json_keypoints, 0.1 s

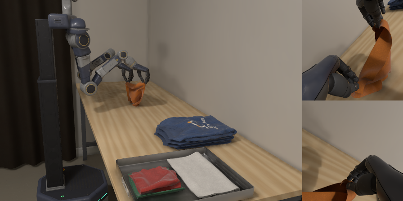R 509 -150 200, 20 -3 -98, 96 -17 21, 0, tips 14 37 126, 21 53 126, 3 51 127, -13 47 121, -28 49 109. L 438 31 170, 11 -4 -99, -95 29 -12, 0, tips 15 -35 125, 21 -49 125, 4 -50 126, -13 -47 122, -28 -49 109. Base. Camera -31 -1883 577, 31 91 -27, 95 -31 2
{"right": {"points": [484.1, -146.5, 317.3, 499.0, -148.8, 197.9, 518.3, -152.2, 202.0], "thumb": [13.8, 37.1, 125.8], "index": [20.9, 53.5, 126.2], "middle": [3.4, 50.8, 127.1], "ring": [-13.0, 47.2, 121.5], "little": [-27.9, 49.1, 109.4]}, "left": {"points": [424.6, 36.3, 289.6, 428.5, 33.9, 169.2, 447.5, 28.0, 171.6], "thumb": [14.6, -35.0, 125.1], "index": [20.5, -48.9, 125.0], "middle": [4.5, -50.2, 125.7], "ring": [-12.8, -47.2, 121.7], "little": [-27.9, -48.7, 109.4]}, "base": [0.0, 0.0, 0.000]}

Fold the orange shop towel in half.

{"right": {"points": [484.2, -146.7, 321.6, 499.7, -149.3, 202.2, 519.0, -152.8, 206.5], "thumb": [16.3, 54.9, 120.0], "index": [20.6, 45.3, 123.6], "middle": [4.3, 43.6, 123.4], "ring": [-12.9, 47.4, 121.7], "little": [-27.8, 49.8, 109.4]}, "left": {"points": [426.5, 37.0, 295.4, 431.4, 34.5, 175.1, 450.3, 28.6, 177.7], "thumb": [15.8, -49.9, 120.2], "index": [20.4, -42.2, 122.5], "middle": [4.7, -46.0, 124.0], "ring": [-12.8, -47.4, 121.7], "little": [-27.9, -49.5, 109.5]}}
